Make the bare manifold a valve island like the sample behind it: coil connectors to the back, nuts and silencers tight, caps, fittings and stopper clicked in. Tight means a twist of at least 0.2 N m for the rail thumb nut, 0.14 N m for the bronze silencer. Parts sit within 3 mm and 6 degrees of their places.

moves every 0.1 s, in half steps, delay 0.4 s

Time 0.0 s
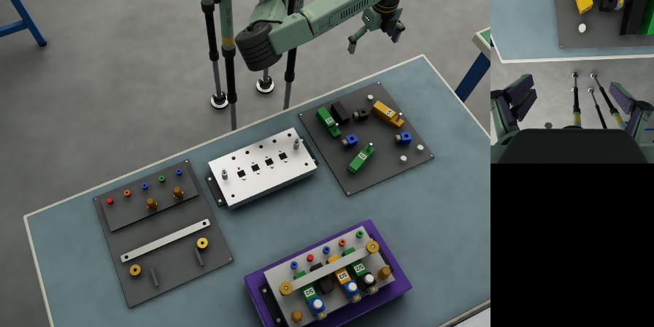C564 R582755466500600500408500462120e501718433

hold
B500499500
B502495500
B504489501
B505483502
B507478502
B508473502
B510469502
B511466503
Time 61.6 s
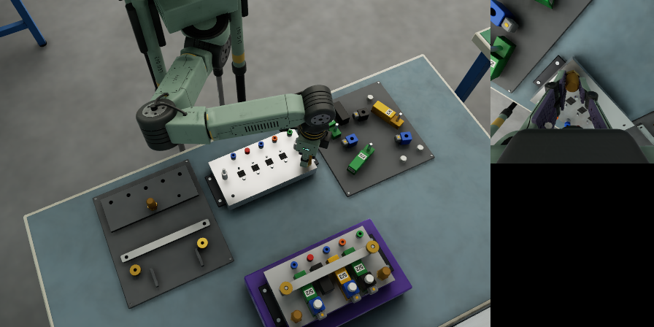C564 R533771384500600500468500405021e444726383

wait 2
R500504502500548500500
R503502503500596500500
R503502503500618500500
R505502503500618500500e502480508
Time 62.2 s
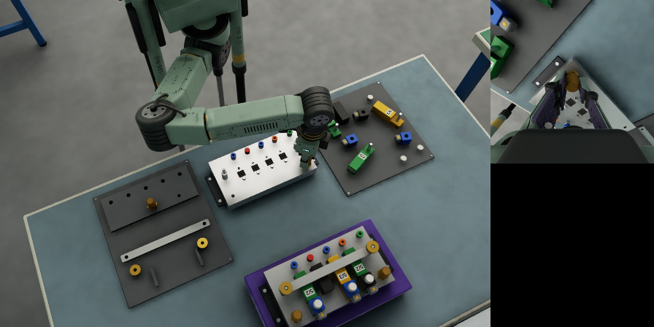C564 R533772384500600500468500405021e444727383

R504502501500618500500e504498499
R504502501500616500500e506500499
R504502501500616500500e507508496
R506502499500618500500e506500499
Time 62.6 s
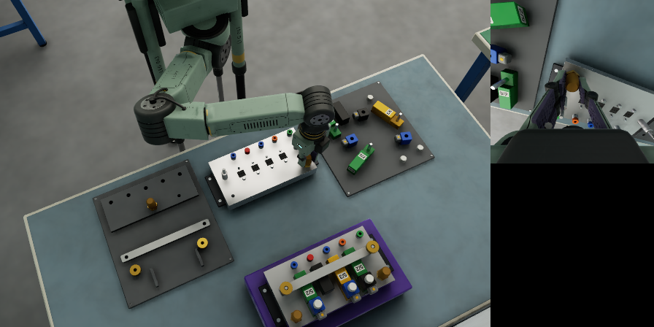C564 R533772385500600500416500446021e444721385

R504502499500618500500e505504497
R503502497500616500500e502496501
R503502497500616500500e504500499
R503502495500620500500e502496501
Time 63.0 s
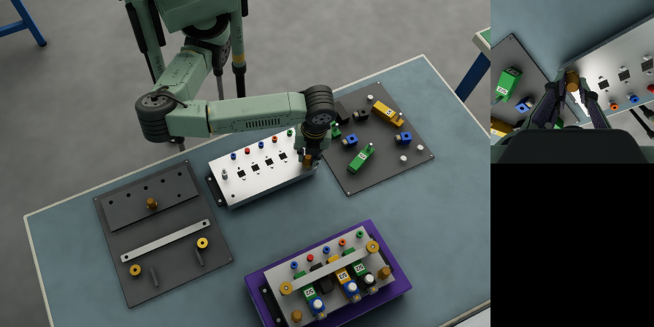C564 R534772385500600500404500529021e445721385

R501502496500618500500e503508495
R501502496500620500500e500500500
R499502496500618500500e500504498
R497502497500620500500e495496503
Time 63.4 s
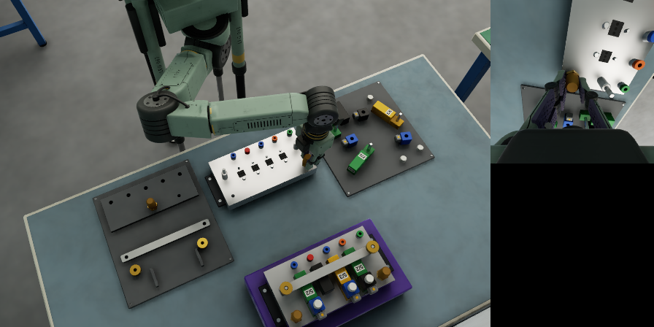C564 R535772384500600500459500591021e445721385

R497502497500618500500e498502500
R497502497500618500500e497496503
R496502499500620500500e498504499
R496502499500618500500e496504499
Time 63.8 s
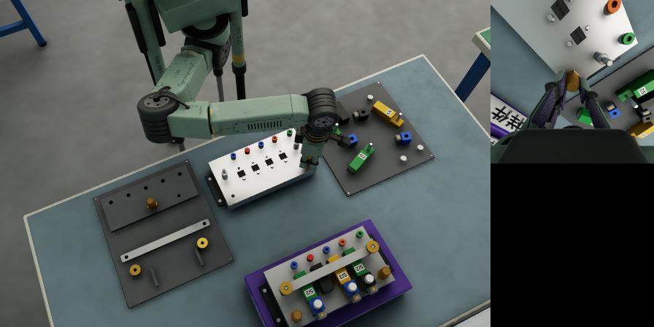C564 R535772383500600500544500590021e445721385

R496502499500618500500e498506499
R496502501500620500500e497498503
R497502503500618500500e496500501
R497502503500618500500
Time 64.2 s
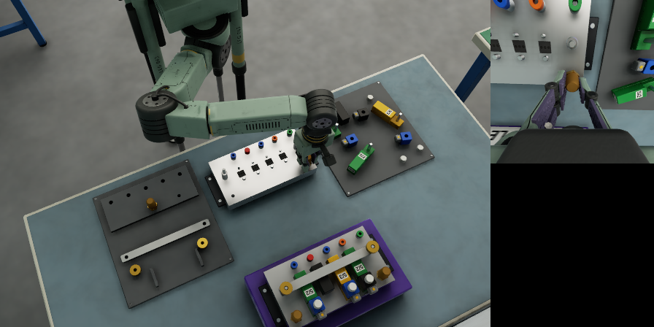C564 R534772383500600500599500514021e444721385

R497502503500616500500e495490505
R497502505500610500500e497496503
R499502502500570500500
R500502500500528500500
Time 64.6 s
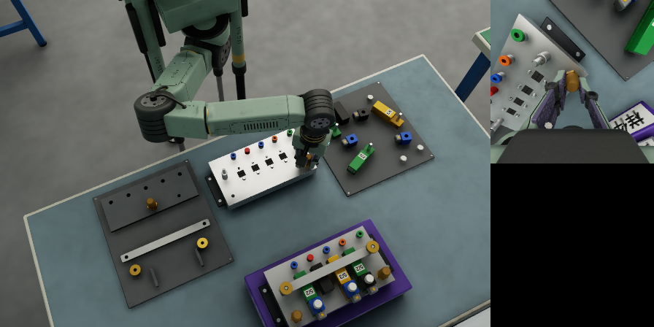C564 R533772383500600500581500442021e443719386

hold
hold
R500502500500500500510
hold
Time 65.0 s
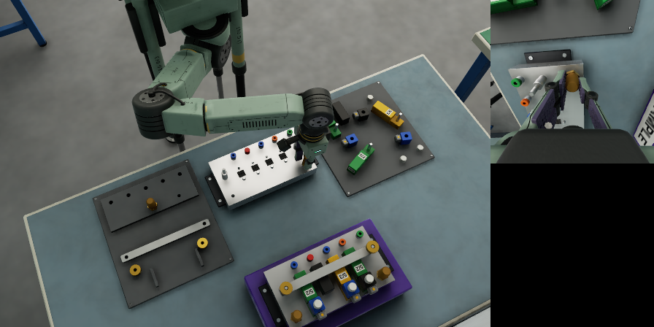C564 R533772383500600500531500405021e443718387

hold
hold
R502500500500492500500
R506498501500450500500
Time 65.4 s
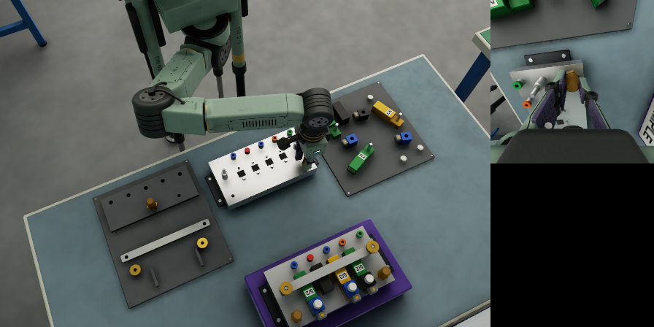C564 R533772384500600500530500405023e443718387

R509498504500406500500
R507500502500384500500e513548478
R502500501500380500500
R500500500500376500500
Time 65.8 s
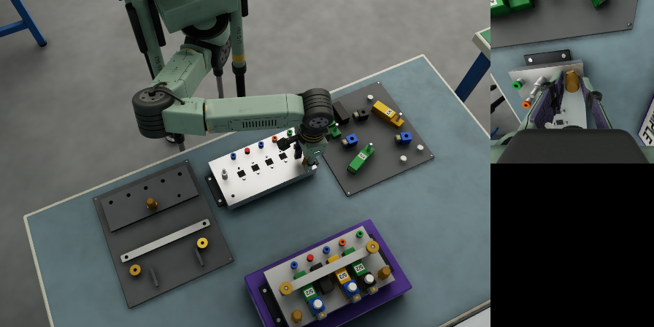C564 R533772383500600500544500410031e443720386

R500500500500378500500e503512495
R502500500500380500500
R500500500500378500500e500498500
R500502500500378500500e500500500
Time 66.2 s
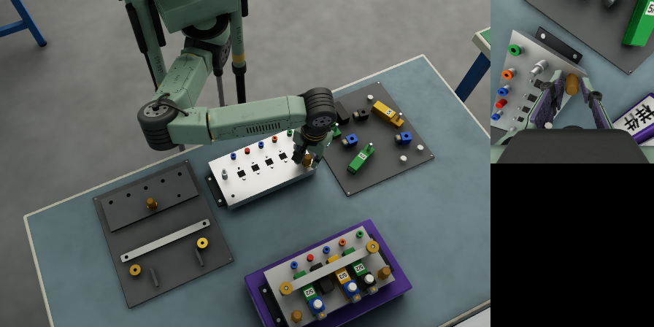C564 R534772384500600500594500465031e445729382

R498500500500378500500e499494502
R500500502500378500500e502502500
R500500500500380500500e499494502
R500500500500380500500e500500500
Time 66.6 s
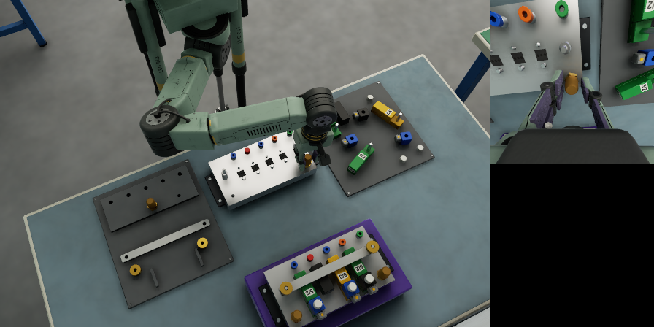C564 R534772384500600500579500561031e446730382

R498500500500378500500e499494502
R500500500500378500500e500504498
R500500500500378500500e500494502
R500500500502378500500
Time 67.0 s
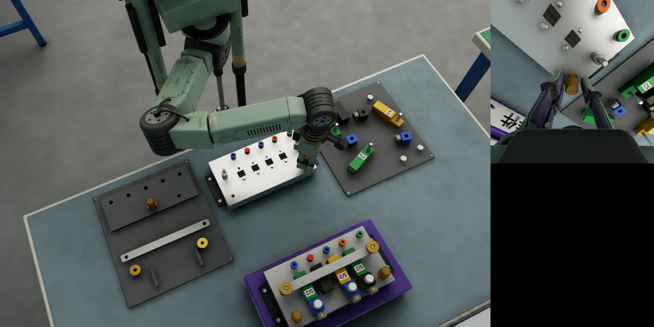C564 R534772384500600500502500600031e446729382

R500500500500380500500e500502500
R500500498500376500500e500500500
R498500500500380500500e499494502
R500500500500378500500e500500500
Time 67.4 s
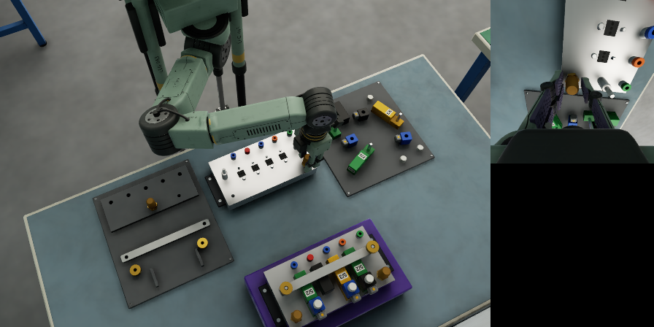C564 R534772384500600500431500572031e446730382

R500500500500380500500e498498500
R502500500500380500500e502500500
R500500498500380500500
R500500500500380500500e507516494
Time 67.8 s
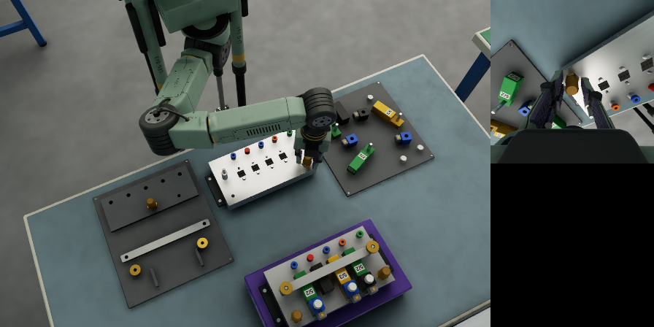C564 R534772384500600500400500490031e445730382

R500500500500386500469e502502500
R500500500500430500500
R500500500500474500500
R502500500500496500500
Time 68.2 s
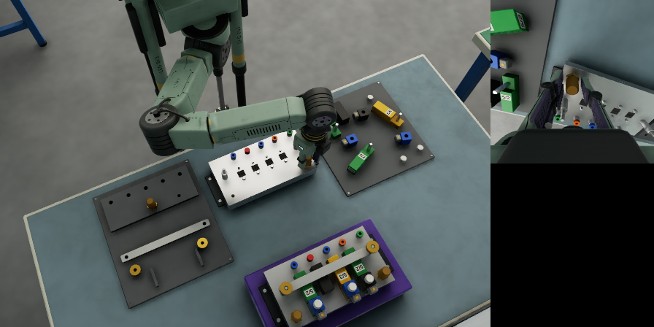C564 R534772384500600500446500416031e446732381

hold
hold
hold
hold
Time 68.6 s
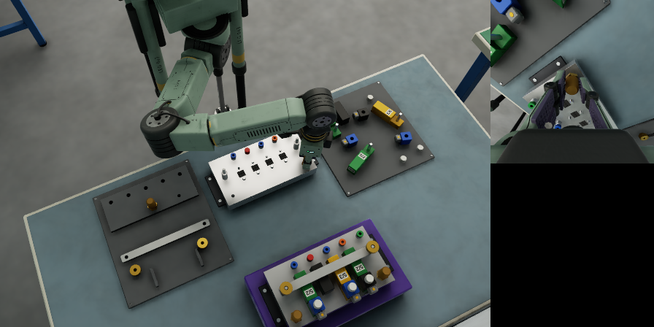C564 R534772384500600500485500401021e446732381

R500500500500550500500
R500500500500600500500e491458514
R500500500500618500500
R500500500500622500500
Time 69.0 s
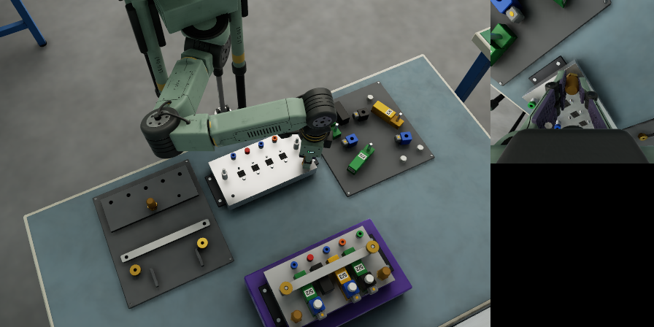C564 R534772384500600500485500401020e446732381

R500500500500620500500e497470513
R500500500500622500500e499486506
R500500500500624500500e500494502
R500500500500622502500e502496501
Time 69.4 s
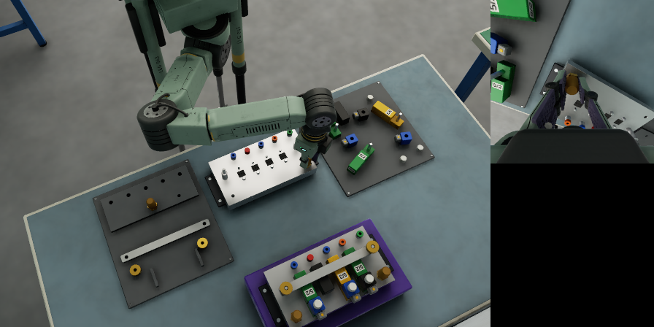C564 R534772384500600500426500433020e444723384

R500500500500622502500e503504497
R500500500500620500500e502498501
R500500500500620500500e502496501
R500500500500622502500e502494501
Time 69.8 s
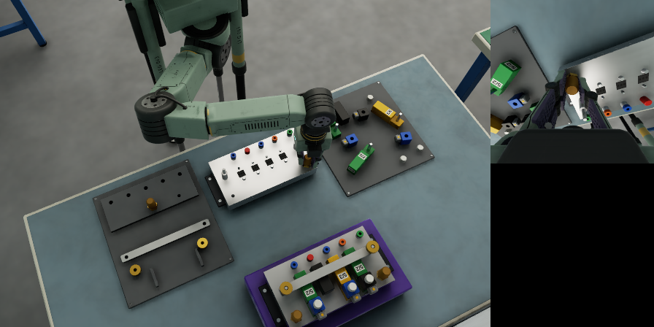C564 R534772384500600500404500527020e444721385

R500500500500620502500e503504497
R500500500500620500500e501506498
R500500500500622500500e501506498
R500500500500620502500e502494501
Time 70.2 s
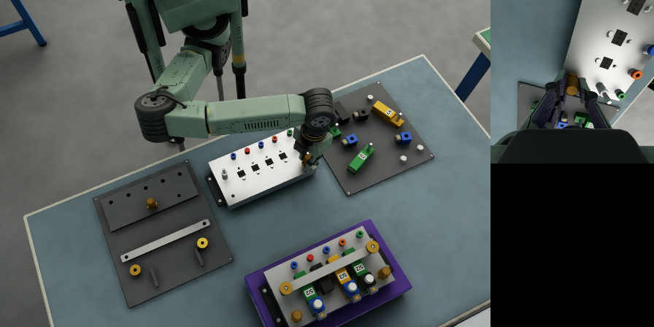C564 R534772384500600500461500592020e444721385

R500500500500622502500e502496501
R500500500500620500500e501506498
R500500500500620500500e500500500
R500500500500622500500e502496501
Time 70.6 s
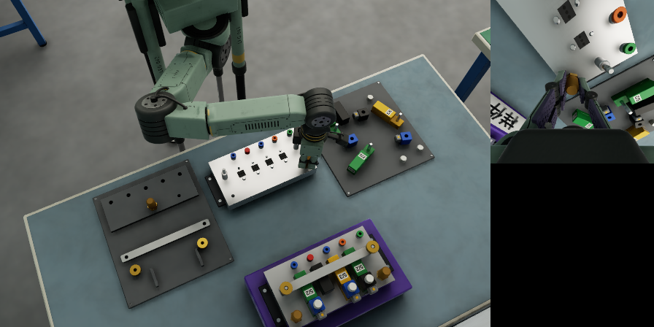C564 R534772384500600500537500593020e444721385

R500500500500622500500e500496502
R500500500500622502500e503504497
R500500500500620502500e502500500
R500500500500622500500e501506498
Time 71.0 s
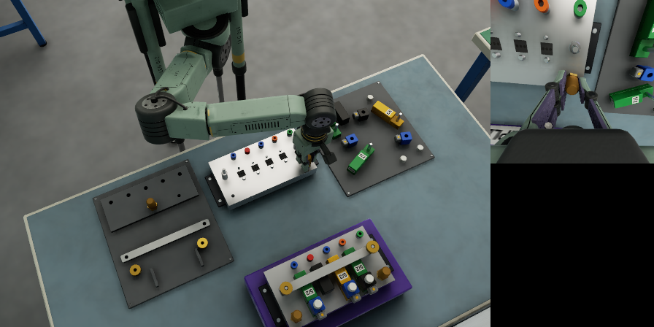C564 R534772384500600500595500530020e444721385

R500500500500622500500
R500500500500614502500e499470513
R500500500500570502500
R500500500500528500500
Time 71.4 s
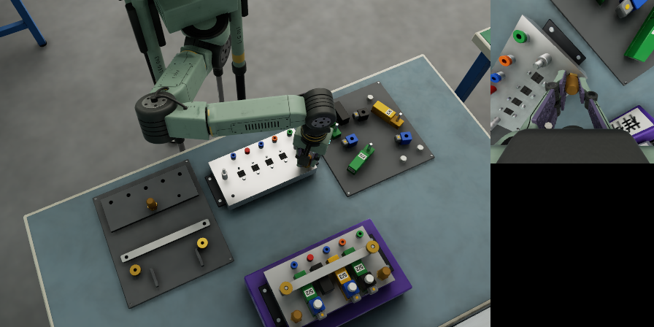C564 R534772384500600500583500445020e444721385

hold
hold
R500500500500500500511
hold
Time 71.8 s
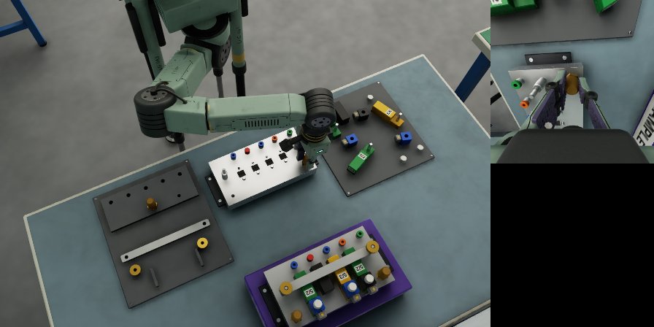C564 R534772384500600500533500405020e444717387

hold
hold
R500500500500492500500
R500500500500450500500
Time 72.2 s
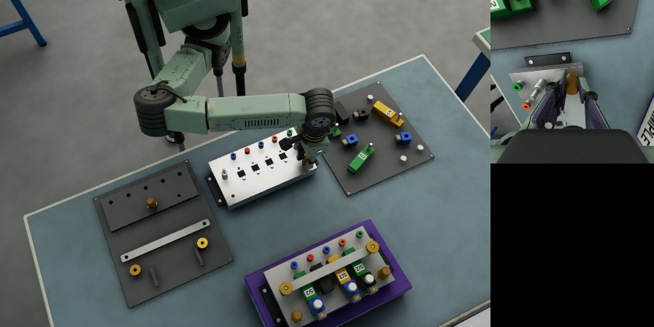C564 R534772384500600500532500405024e444717387

R502500500500406500500
R502500500500384500500
R500500502500378500500e507550480
R500500502500378500500
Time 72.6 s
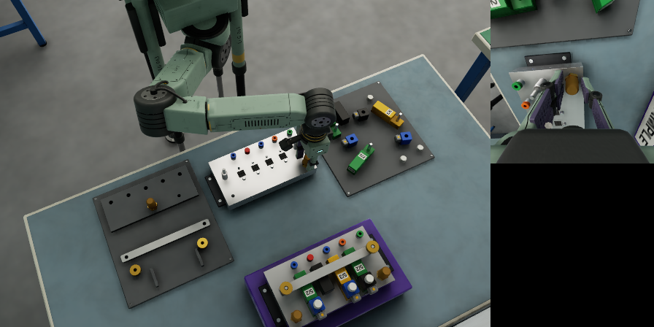C564 R534772384500600500545500411031e444718386

R500502500500380500500e506526490
R500500500500380500500e503508497
R500500500500378500500e501506498
R500500500500378500500e500500500
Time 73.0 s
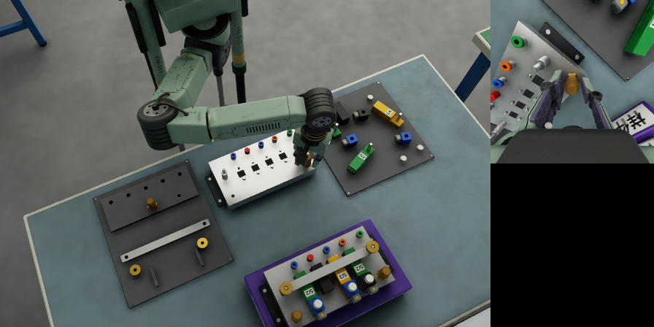C564 R534772384500600500599500488031e445728382

R500500500500378500500e500500500
R498500500500380500500e498498500
R500500500500376500500e500500500
R500500500500380500500e500494502
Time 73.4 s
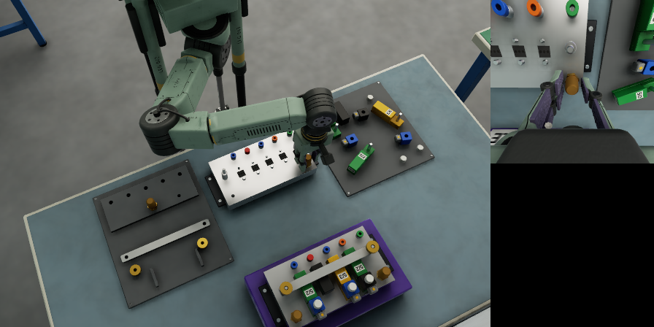C564 R534772384500600500578500562031e446730382

R500500500500378500500e500500500
R498500500500380500500e498498500
R500500500502380500500
R500500500500380500500e500500500
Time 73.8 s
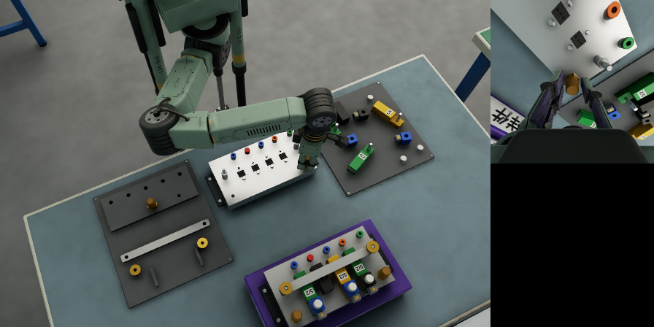C564 R534772384500600500500500600031e446729382

R500502500500380500500e498500500
R498500500500380500500e499490504
R500500500500380500500e502502500
R500500500500380500500e500494502
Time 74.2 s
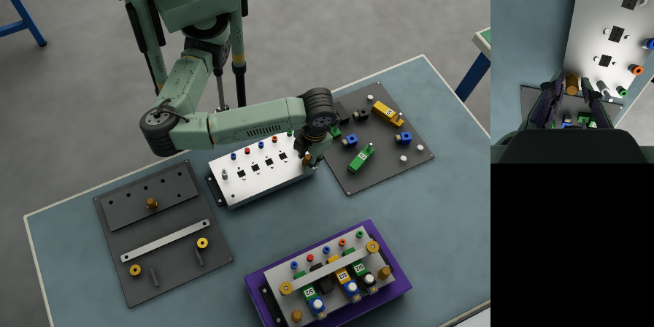C564 R534772384500600500422500563031e446730381

R502500500500380500500
R500500498500382500500e500500500
R500500500500378500500e500500500
R500500500500378500500
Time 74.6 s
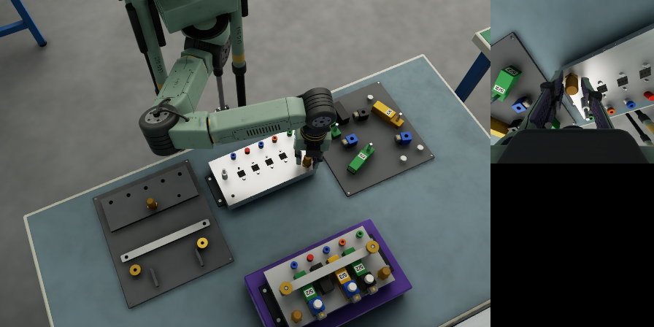C564 R534773384500600500402500478031e445729382

R502500500500388500469
R500500498500430500500
R500500500500474500500
hold
